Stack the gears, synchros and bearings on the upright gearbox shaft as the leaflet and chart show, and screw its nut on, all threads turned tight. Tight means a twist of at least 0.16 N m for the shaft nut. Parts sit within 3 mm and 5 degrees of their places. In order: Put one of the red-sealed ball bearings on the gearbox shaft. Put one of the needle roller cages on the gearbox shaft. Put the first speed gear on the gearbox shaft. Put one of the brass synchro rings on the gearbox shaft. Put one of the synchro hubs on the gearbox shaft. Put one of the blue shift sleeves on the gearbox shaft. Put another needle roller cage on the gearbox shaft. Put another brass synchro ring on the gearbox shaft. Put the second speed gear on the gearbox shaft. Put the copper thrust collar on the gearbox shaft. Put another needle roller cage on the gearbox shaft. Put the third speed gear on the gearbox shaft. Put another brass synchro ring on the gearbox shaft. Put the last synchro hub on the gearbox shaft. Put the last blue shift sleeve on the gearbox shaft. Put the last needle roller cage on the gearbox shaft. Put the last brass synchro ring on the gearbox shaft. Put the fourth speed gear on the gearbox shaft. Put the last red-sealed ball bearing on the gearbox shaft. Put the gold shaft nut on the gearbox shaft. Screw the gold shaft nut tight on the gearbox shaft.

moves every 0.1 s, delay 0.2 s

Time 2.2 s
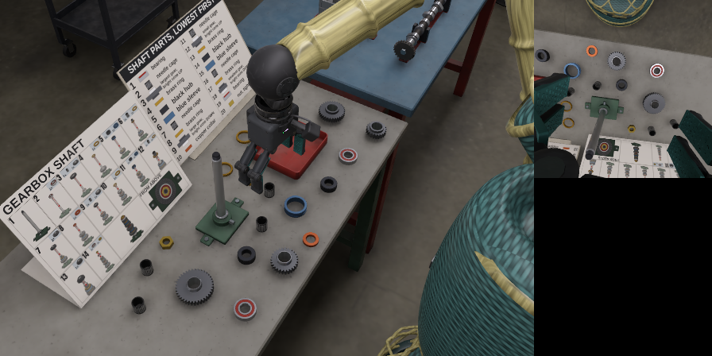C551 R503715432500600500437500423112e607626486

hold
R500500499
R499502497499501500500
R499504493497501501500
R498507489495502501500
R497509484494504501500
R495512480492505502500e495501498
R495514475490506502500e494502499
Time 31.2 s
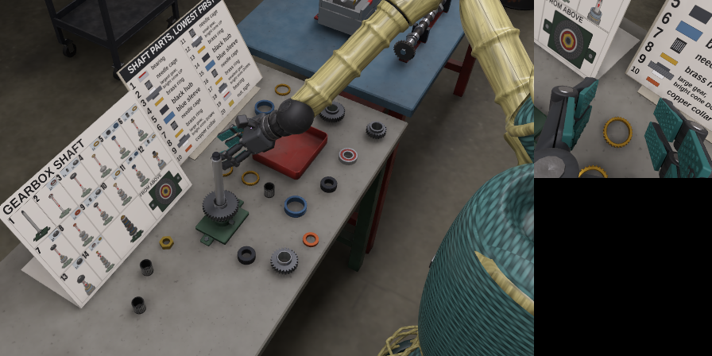C551 R473785505425565511514500599066e606682547

hold
hold
hold
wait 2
R500499498
hold
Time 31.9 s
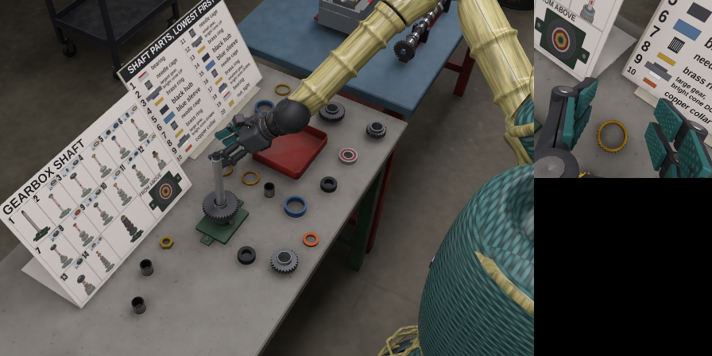C551 R472785507424564511515500599066e605682547

hold
R499500500
hold
R500501500
R500508500
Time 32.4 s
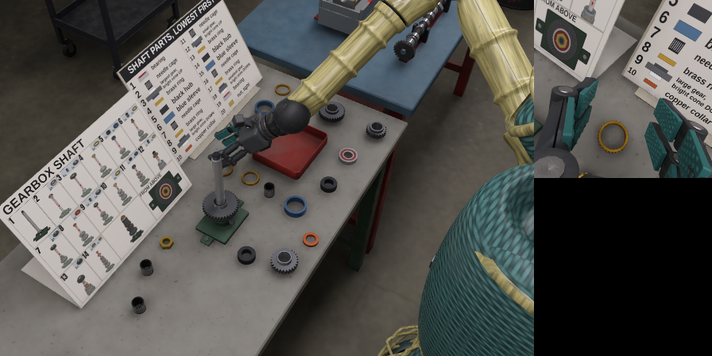C551 R471785506424564511515500599066e605682547

R500516501
R499524502
R499528503
R499523502
R500515501
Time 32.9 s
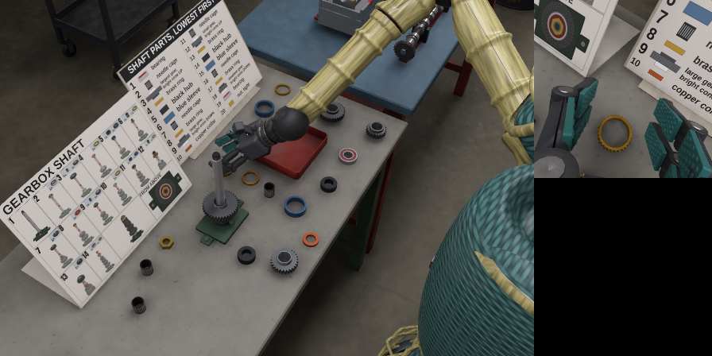C551 R471794507424565511514500599066e603688549

hold
hold
R500500499
hold
R500500500500500500466
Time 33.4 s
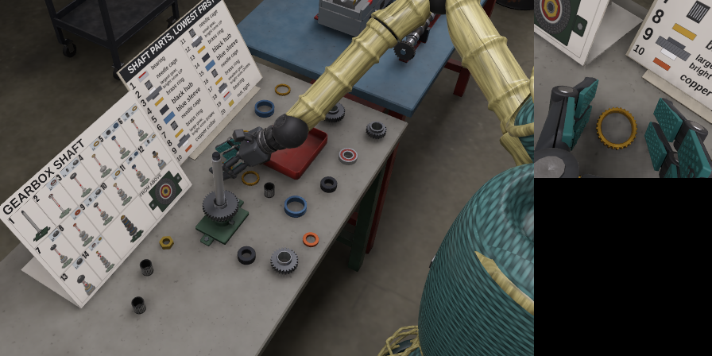C551 R471799507424564511515500599066e601695551

hold
hold
hold
R500499499
R500493500
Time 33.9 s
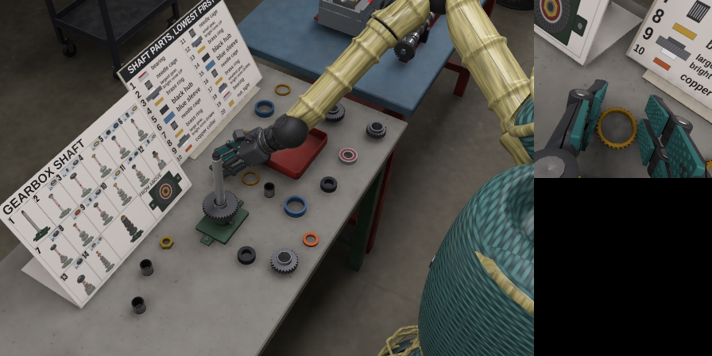C551 R471799507424564511515500599046e601695551

R500483500
R500469498
R500457496
R500451494e509453479
R500450492
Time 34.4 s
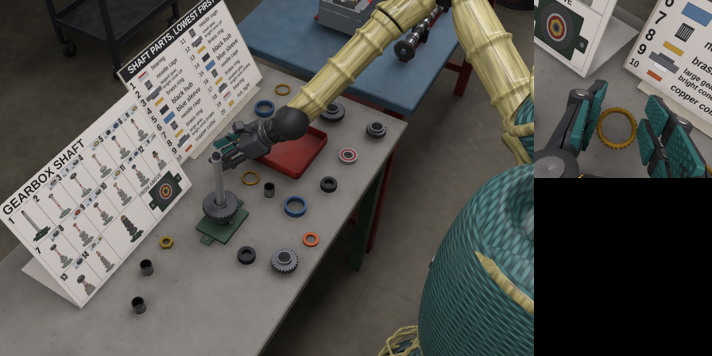C551 R471792507424564511514500599046e603689549

R499450490
R499450490
R500450489
R500450487
R500450486
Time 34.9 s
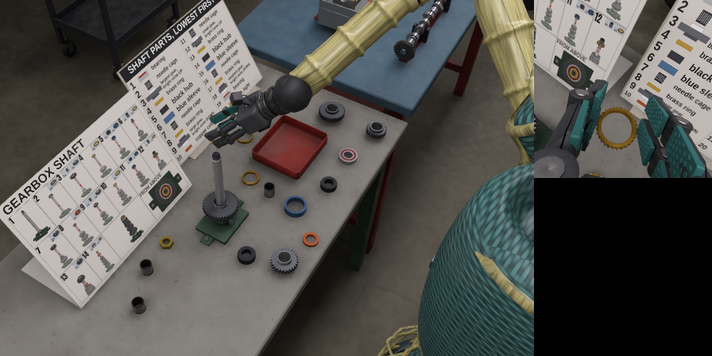C551 R471762503424564511515500599046e609664537

R500451485
R500452482
R500455478e511467465
R500466475e507476471
R500478472e502484479
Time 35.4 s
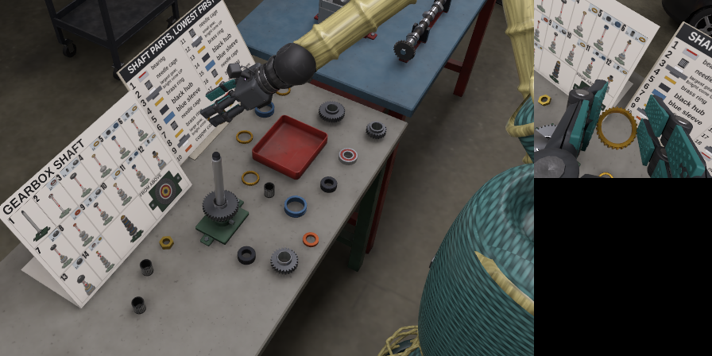C551 R471735494424564511515500599046e616643519

R500492466e495489482
R500502460
R500508458
R501512463
R501511474
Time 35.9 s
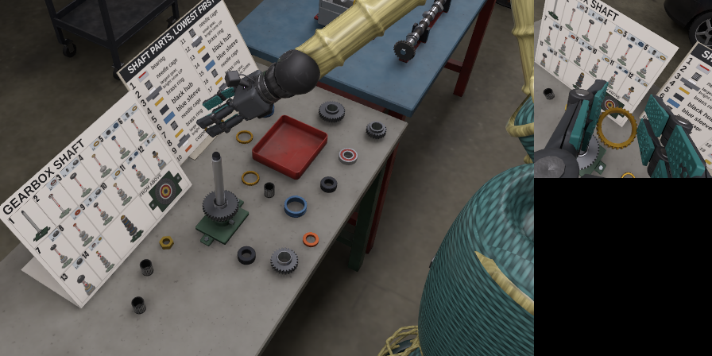C551 R472728475424564512515500599046e616633506

R501507484
R500502493
R500500498
hold
R500500500
